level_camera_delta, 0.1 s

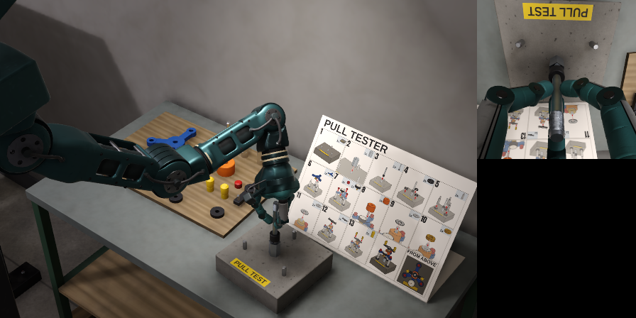R 75 1105 1214, 0 100 0, -29 0 96, 9, tips 0 -13 151, 12 7 151, -10 6 151. Base. Camera 1271, -1 61 79, 100 1 0

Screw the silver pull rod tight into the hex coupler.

R499500501500448500499t500499499i500500499m500500499 B500500500
